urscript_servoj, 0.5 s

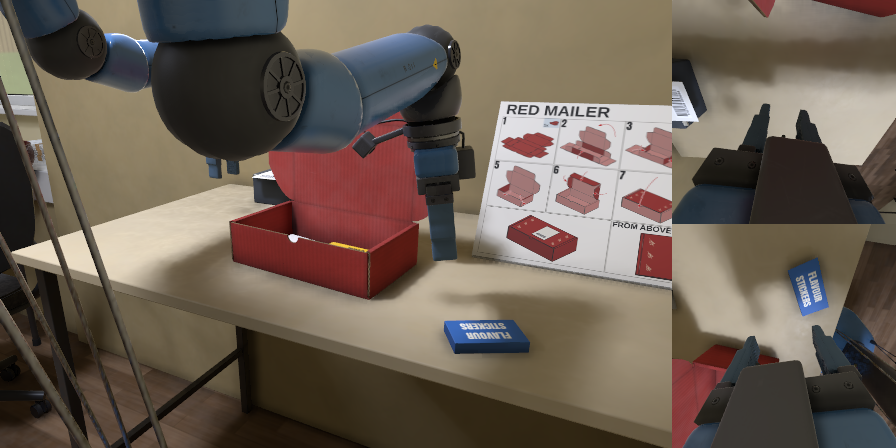R joints -1 -1 102 -7 -96 65, 445 -241 115, 8 -13 -99, -91 -42 -2, 77. L joints 9 24 71 0 -95 -99, 572 291 125, 0 0 -100, -100 0 0, 40. Torso joints 794. Base. Camera -130 -459 325, 79 53 -30, 56 -83 0
servoj([-0.0097, -0.0238, 1.7760, -0.1302, -1.6741, 1.1325]) # right
rq_move(46) # right
servoj([0.1510, 0.4125, 1.2361, -0.0012, -1.6520, -1.7262]) # left
rq_move(148) # left
set_torso([0.794])
set_base([0.000, 0.000, 0.0000])

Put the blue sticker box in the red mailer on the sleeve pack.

servoj([0.1928, -0.1165, 1.7317, -0.1433, -1.4634, 0.7734]) # right
servoj([0.1514, 0.4137, 1.2330, -0.0015, -1.6504, -1.7266]) # left
set_base([0.000, 0.000, 0.0002])
